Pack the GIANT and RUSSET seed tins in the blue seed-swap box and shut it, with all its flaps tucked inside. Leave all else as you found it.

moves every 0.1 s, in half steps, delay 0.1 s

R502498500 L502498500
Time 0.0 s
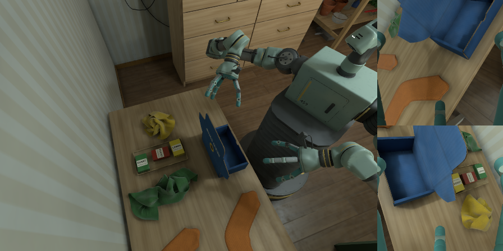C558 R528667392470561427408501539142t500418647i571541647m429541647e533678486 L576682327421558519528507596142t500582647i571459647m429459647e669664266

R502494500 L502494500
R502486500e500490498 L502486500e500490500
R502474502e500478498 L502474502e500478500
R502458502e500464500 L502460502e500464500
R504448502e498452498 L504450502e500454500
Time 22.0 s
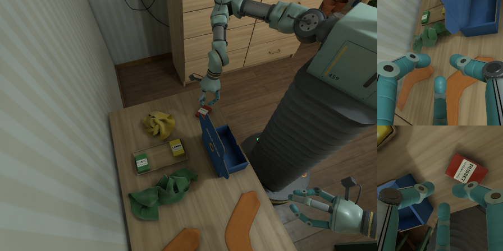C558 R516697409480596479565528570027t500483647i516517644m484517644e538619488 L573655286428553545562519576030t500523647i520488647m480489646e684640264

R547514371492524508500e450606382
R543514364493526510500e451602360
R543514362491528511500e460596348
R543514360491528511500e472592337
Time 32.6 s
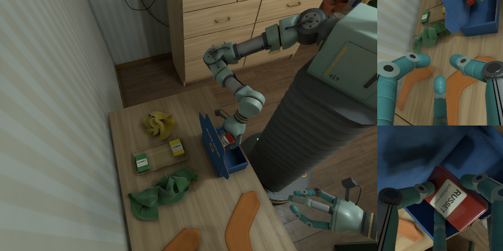C558 R533704360463590479579543545046t500483646i533519648m467518648e527653437 L574655285428553545562519576030t500523647i520488647m480489646e685640264

hold
hold
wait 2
R500498504
hold
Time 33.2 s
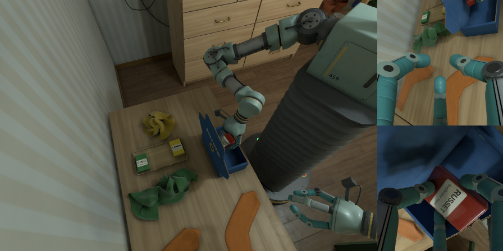C558 R533704360463590479579543544046t500483646i533519648m467518648e527653436 L574655285428553545562519576030t500523647i520488647m480489646e684640264

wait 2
R500496502
hold
R502496502500502500500
R502504502
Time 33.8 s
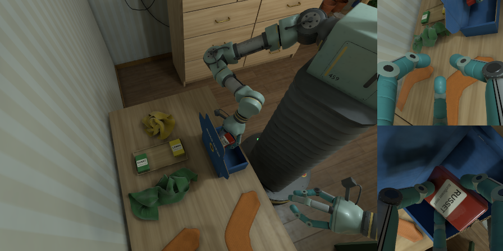C558 R533704360463590479579543544046t500483646i533519648m467518648e527653437 L574655285428553545562519576030t500523647i520488647m480489646e684640264

R502518502
R498540500
R498562500
R496576500
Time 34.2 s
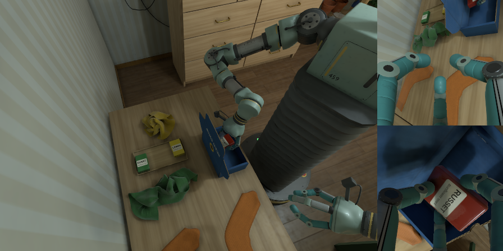C558 R532708360463591480579543544046t500483646i533519648m467518648e528655437 L574655286428553545562519576030t500523647i520488647m480489646e684640264

R496580500
R496570500
R498554500
R500538500
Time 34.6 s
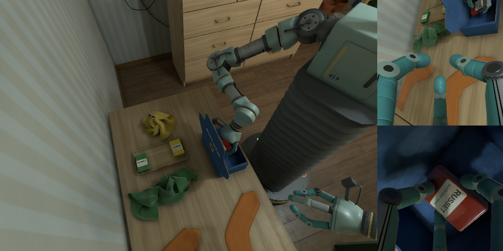C558 R531721360463591480579542544046t500483646i533519648m467518648e531661438 L574655286428553545562519576030t500523647i520488647m480489646e684640264

R500524502
R500514502
hold
R502504502i494495498m506498498
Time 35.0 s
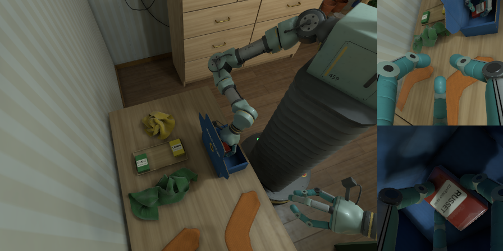C558 R531725359462590479579543544046t500483646i533520648m467518648e533663438 L574655286428553545562519576030t500523647i520488647m480489646e684640264

Rt500500501i492493497m509497497
Ri490492497m511496497
Ri487493496m514496496
Rt500491501i499500499m499503499
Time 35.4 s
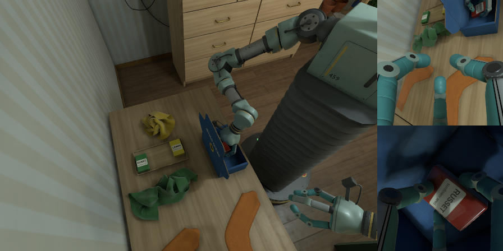C558 R531725359462590479579543544046t500481647i534516647m468517647e533663438 L574655286428553545562519576030t500523647i520488647m480489646e684640264

Rt500489499i504504499m492508499
Rt500492497i508509499m491509499
Rt500493497i510510500m488509500
Rt500499500i506505501m487506501
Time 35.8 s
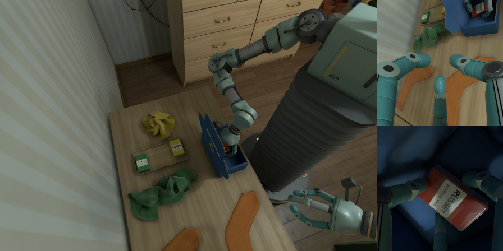C558 R531726359463590479579543544061t500472646i539521646m462522646e533663438 L573655285428553546562519576030t500523647i520488647m480489646e684640264

Rt500502502i506503502m489503501
Ri503500502m492500502
Rt500503501i501498502m497498502
Ri500497502m504496502
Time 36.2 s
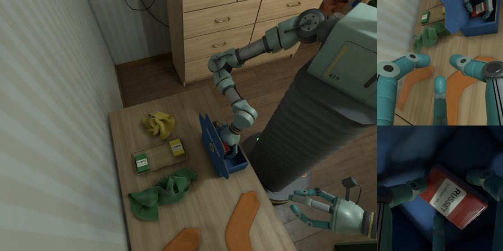C558 R531726359463590479579543544069t500473647i542522648m453524647e533663438 L574655286428553545562519576030t500523647i520488647m480489646e684640264

Ri498496501m509495501
Ri496497500
hold
Ri499503498m504499500
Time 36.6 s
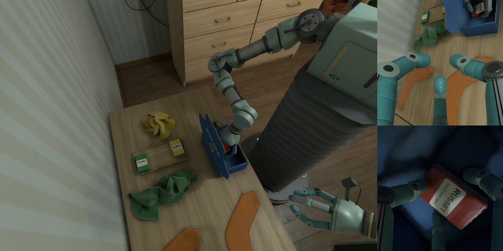C558 R531726359463591480579542544060t500474647i540518648m460518648e533663438 L574655285428553545562519576030t500523647i520488647m480489646e684640264

Ri500506497m503499500
Ri502509497
R500488504i503508498
R504470504i504505500
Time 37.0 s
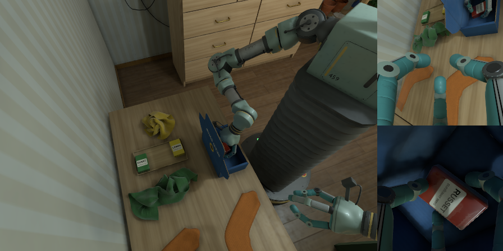C558 R531726359463591479579542544060t500474647i539523645m462517648e533663438 L574655285428553545562519576030t500523647i520488647m480489646e684640264

R506440504i503500502
R510412503t500501500i500497502
R507398514500498500500i498496501
R503402528502494498500
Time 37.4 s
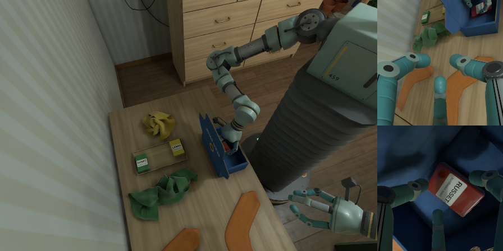C558 R532716360463590479579543544061t500474647i542525647m463517648e531660438 L574655286428553545562519576030t500523647i520488647m480489646e684640264

R493420554502490496500
R480444583504484496500
R470466610504480494500
R463482628506476494500
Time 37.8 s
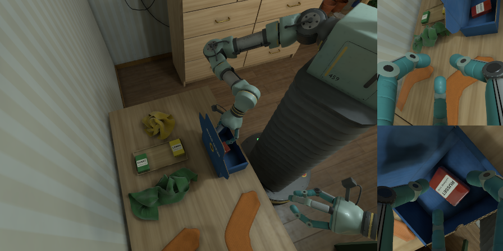C558 R531704369466591478577541549059t500475647i541523647m463517648e527650446 L574655285428553546562519576030t500523647i520488647m480489646e684640264

R459490638506474492500
R457492640506472492500
R455492639506472494500
R451492633506472496500
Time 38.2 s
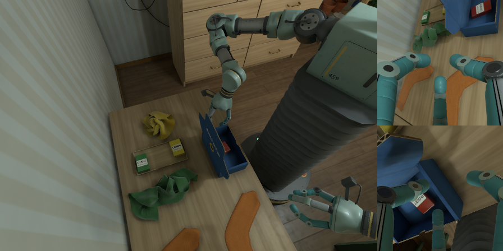C558 R524703392474594477570535562059t500475647i541523647m463517648e530636471 L573655286428553545562519576030t500523647i520488647m480489646e684640264

R442496617504478498500
R429498592500488500500
R411502559494502504500
R393506524490514509500
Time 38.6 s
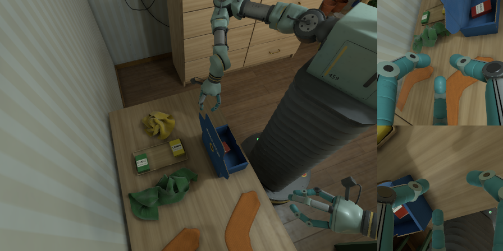C558 R514702410477594476564533570059t500475647i541523647m463517648e538620488 L574655286428553545562519576030t500523647i520488647m480489646e684640264

R381508492489524513500
R378508464487530515500
R383508442489534515500
R390506422491536515500
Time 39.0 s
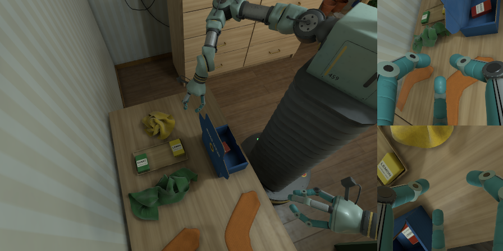C558 R493704409468591473570542558059t500475647i541523647m463517648e537622486 L573655286428553545562519576030t500523647i520488647m480489646e684640264

R397502407493538512500
R403500397495538512500
R404498393495538512500
R406500391495538512500
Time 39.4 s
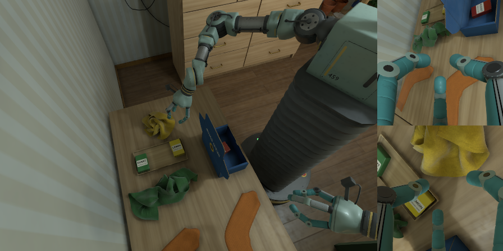C558 R475705394457587477577549541059t500475647i541523647m463517648e530634472 L573655286428553545562519576030t500523647i520488647m480489646e684640264

R406500389497538512500
R406500389497540512500
R415498398499536510500
R430498416499530510500
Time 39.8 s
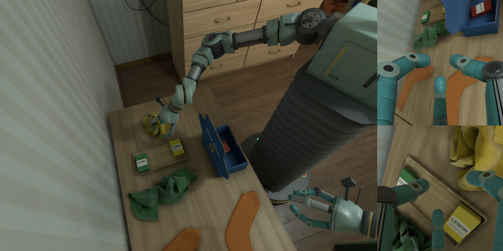C558 R458706376448584486581554522059t500475647i541523647m463517648e525644449 L573655286428553545562519576030t500523647i520488647m480489646e684640264

R453496442498520508500
R476496469
hold
hold
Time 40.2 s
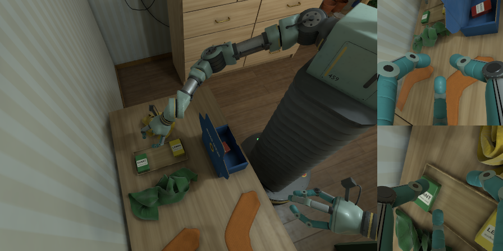C558 R450706367444582492581557512059t500475647i541523647m463517648e524647430 L573655285428553545562519576030t500523647i520488647m480489646e685640264

hold
hold
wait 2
R504496500
R506496500
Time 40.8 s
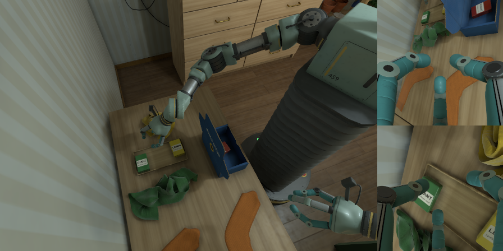C558 R450706367443582492581557512059t500475647i541523647m463517648e524647429 L573655286428553545562519576030t500523647i520488647m480489646e685640264

hold
R504496502
hold
hold
B501496505
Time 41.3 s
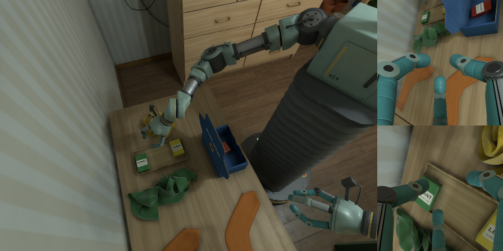C558 R450706367443582491581557512059t500475647i541523647m463517648e524647429 L573655286428553545562519576030t500523647i520488647m480489646e685640264

B503485519
B505471537
B507462549
B507461550
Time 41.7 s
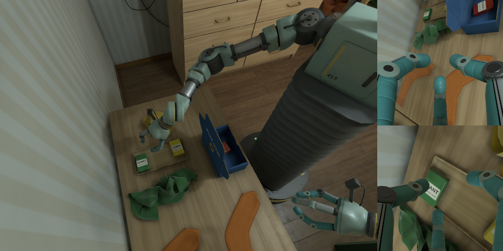C558 R448705356444582488580558518059t500475647i541523647m463517648e513647423 L577655284425552540557519580030t500523647i520488647m480489646e688640273

B506468539
B503483521
hold
hold
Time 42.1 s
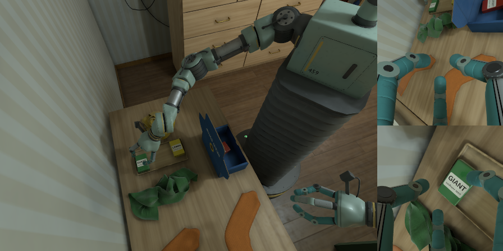C558 R440707345446582482578557525059t500475647i541523647m463517648e504647418 L575655286422554533549519585030t500523647i520488647m480489646e690640281

hold
hold
hold
hold
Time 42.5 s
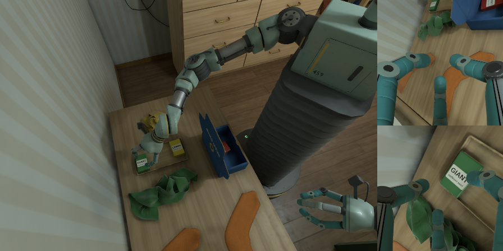C558 R444705343445582482578558525059t500475647i541523647m463517648e505647418 L579655283422552533549519585030t500523647i520488647m480489646e691640281

hold
hold
hold
hold
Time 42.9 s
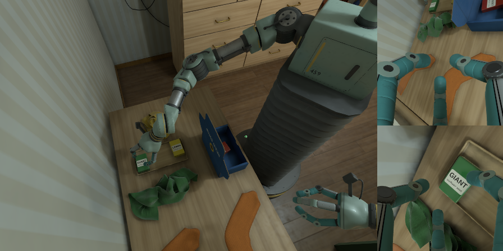C558 R442706344446582482578557525059t500475647i541523647m463517648e505647418 L577655285422553533549519585030t500523647i520488647m480489646e690640281

hold
hold
R498502502t500492500i490495500m506501499
R496506502t500481500i497499500m499505499
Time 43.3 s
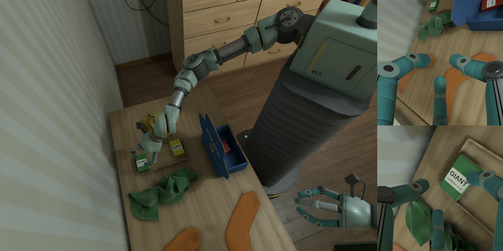C558 R443706344445582482578557525059t500475647i541523647m463517648e505647418 L577655284422553533549519585030t500523647i520488647m480489646e690640281

R494514500t500474500i506504500m491509499
R492520500t500472500i517510500m482512499
R490524501t500477499i519511499m481511499
R488524501
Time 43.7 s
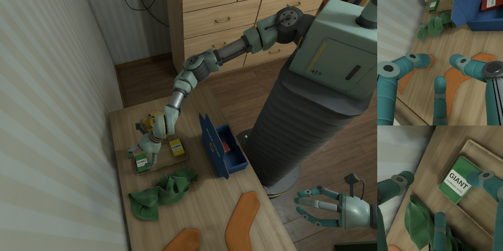C558 R441708344445582482578557525084t500449647i543525647m457525648e505648417 L577655284422553533549519585030t500523647i520488647m480489646e690640281

R488524501i507504499
R488526501
R488534499
R486540499
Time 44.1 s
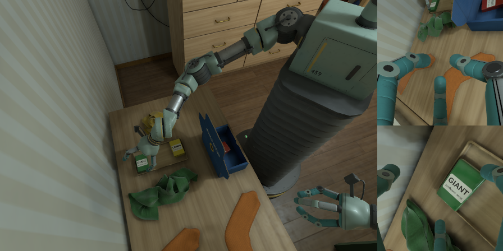C558 R439713344445582482578557525113t500435646i556533646m444532647e507649414 L577655284422553533549519585030t500523647i520488647m480489646e690640281

R486540497
R486534497
R490526497
R494516500
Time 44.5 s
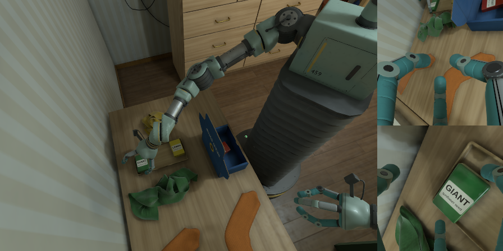C558 R436720343446582482578557525114t500435646i556533646m444532647e509651408 L577655284422553533549519585030t500523647i520488647m480489646e690640281

R500508502
R502500502
hold
hold
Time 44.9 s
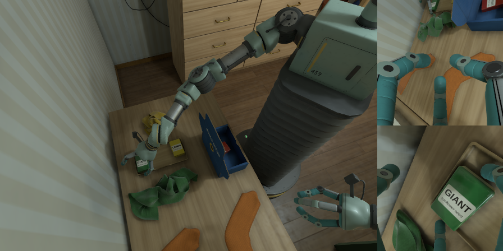C558 R435723343445582482578557525114t500435646i556533646m444532647e510652405 L577655284422553533549519585030t500523647i520488647m480489646e690640281

hold
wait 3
R504494504
hold
hold
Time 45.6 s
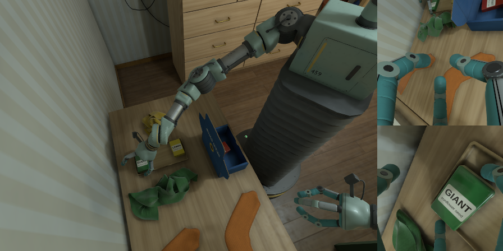C558 R435723342445582482578557525114t500435646i556533646m444532647e510652405 L577655284422553533549519585030t500523647i520488647m480489646e690640281

hold
Rt500512500i492495500m509495500
Rt500524501m514492501
Rt500518502m513492500
Rt500515502m512493499
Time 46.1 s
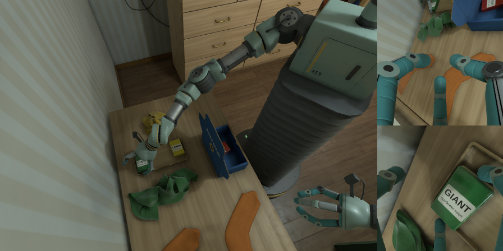C558 R435723343445582482578557525097t500446647i551530646m450529647e510652405 L577655284422553533549519585030t500523647i520488647m480489646e690640281

Rt500514501i496499501m515493499
Rt500515500i493498501m516493498
Rt500516499i488498501m517495498
Rt500516498i483497500m517497497
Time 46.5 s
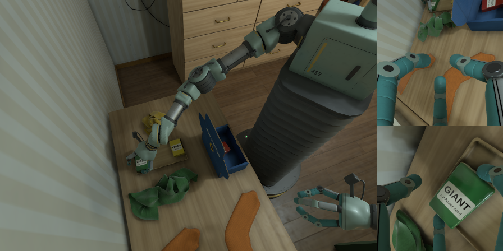C558 R435723343445582482578557525079t500466649i554529647m458522647e510652405 L577655284422553533549519585030t500523647i520488647m480489646e690640281

Rt500512498i481498500m518500497
Ri480500500m518502498
hold
hold
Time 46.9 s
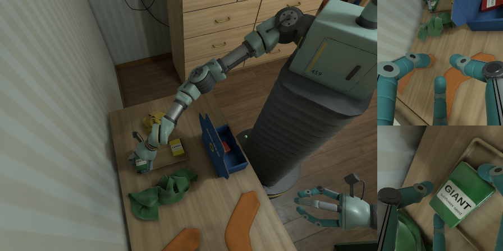C558 R435722343445582482578557525068t500482647i554529647m459522646e510652405 L577655284422553533549519585030t500523647i520488647m480489646e690640281

R504490504
R504482504
R504466504
R504450506
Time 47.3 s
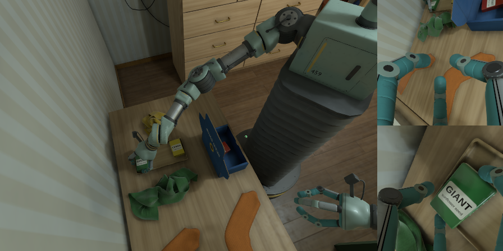C558 R435722343445582482578557525069t500483646i553532647m458524647e510652406 L577655284422553533549519585030t500523647i520488647m480489646e690640281

R503432516
R503420526
R504410536
R504410540
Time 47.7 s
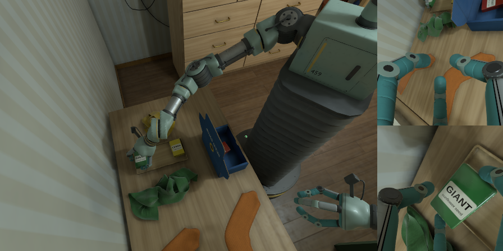C558 R435713344445582482578558525069t500483646i553532647m458524647e507649412 L577655284422553533549519585030t500523647i520488647m480489646e690640281

R504422536
R503440528
R505462516
hold
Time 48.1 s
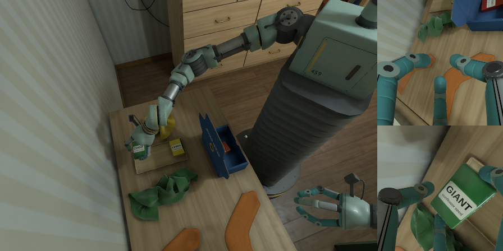C558 R435700350445582482578558525069t500483646i553532647m458524647e503644422 L577655284422553533549519585030t500523647i520488647m480489646e690640281

hold
hold
hold
R502496502 B499501497
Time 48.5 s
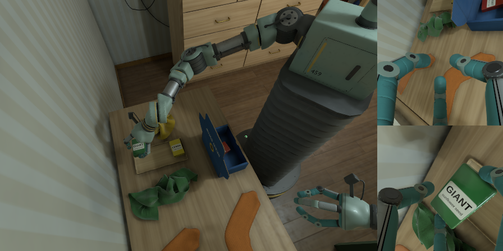C558 R436698351445582482578557525069t500483646i553532647m458524647e502643423 L577655284422553533549519585030t500523647i520488647m480489646e690640281

B496503487
B491506472
B486510457
B482513445
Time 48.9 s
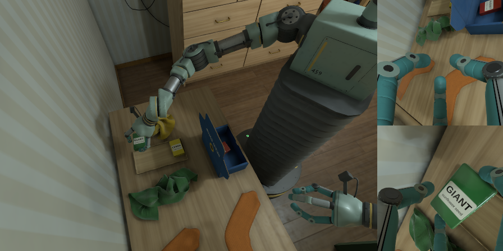C558 R435698362445582485579557521069t500483646i553532647m458524647e505643429 L573656288424553537554519582030t500523647i520488647m480489646e688640280

B479516436
B476518429
B475519425
B476518425
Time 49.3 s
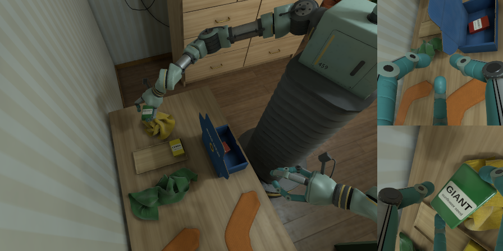C558 R442698405443582496582557505069t500483646i553532647m458524647e521643455 L563655306432553551568519571030t500523647i520488647m480489646e675640275

B477518428
B479516433
B481514442
B485511453
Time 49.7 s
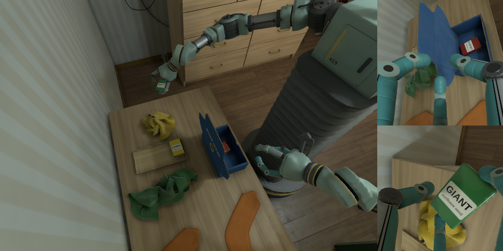C558 R457698447443582508581558489069t500483646i553532647m458524647e546643481 L556655326444553564581519555030t500523647i520488647m480489646e658640273

B489508467
B494504482
hold
hold
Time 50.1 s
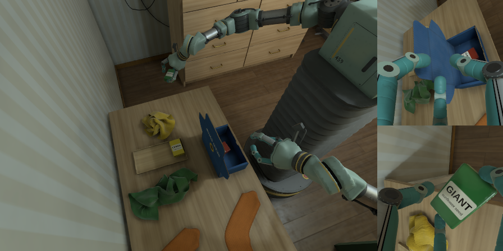C558 R466697464444582512580558482069t500483646i553532647m458524647e560643491 L554655334450553568585519548030t500523647i520488647m480489646e649640274

hold
hold
hold
hold
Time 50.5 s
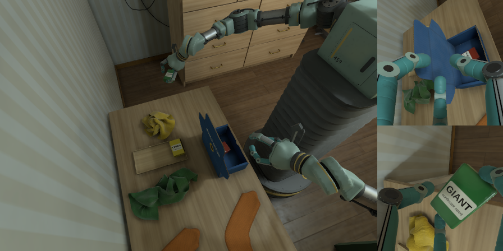C558 R465698463444582512580557482069t500483646i553532647m458524647e560643491 L553655334450553568585519548030t500523647i520488647m480489646e649640274

hold
hold
hold
hold
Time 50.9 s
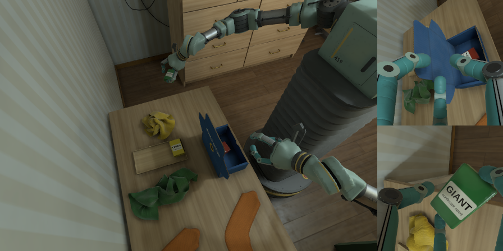C558 R465698463444582512580557482069t500483646i553532647m458524647e560643492 L554655334449553568585519548030t500523647i520488647m480489646e650640274

hold
hold
R513496479500492500500 L498500494500502500500
R524496457500482500500 L489502491500504498500
R540496422500468500500 L481504483500506498500
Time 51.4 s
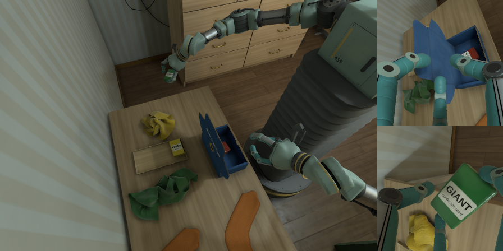C558 R467698460443582510580557485069t500483646i553532647m458524647e560643492 L553656333450553569586519548030t500523647i520488647m480489646e649640274

R551494399500458500500 L475506479500508498500
R558494383500452500500 L473508475498508498500
R562494377500450500500 L473508475498510500500
R562494375500450500500 L475510475498510500500
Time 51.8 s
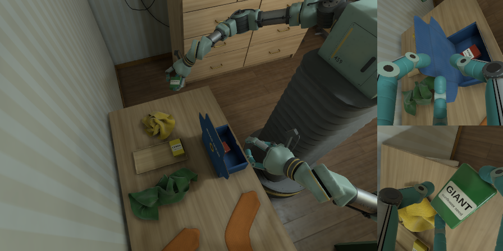C558 R474697445442582498582558503069t500483646i553532647m458524647e561644493 L549657330454554570588518544030t500523647i520488647m480489646e645640276

R561494373500450500500 L475510475498510500500
R562494375500448500500 L475510475498510500500
R562494375498448500500 L475510475498512500500
R562494379498448500500 L477512475496512500500
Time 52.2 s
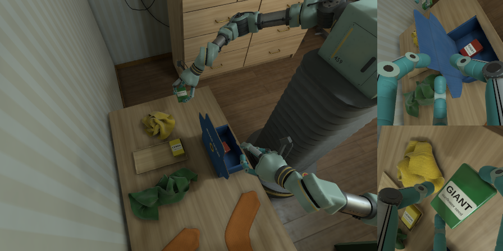C558 R483697423445582482577557527069t500483646i553532647m458524647e560646490 L544659326458555573591518538030t500523647i520488647m480489646e639640278

R566494386500450500500 L477512475496512502500
R575494406500452500500 L477512475496512502500
R590494429500456500500 L479514475496512502500
R608496462500460500500 L479514477496512502500
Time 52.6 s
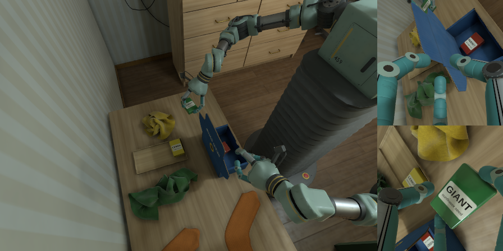C558 R495697404453582467567558547069t500483646i553532647m458524647e559647485 L540662322463556575593520531030t500523647i520488647m480489646e633639281

R619498486500466500500 L481514479494512502500
R620500488500478498500 L481516487494512502500
R609502474500490498500 L484518495494512502500
R589504439500508498500 L480520501496510500500
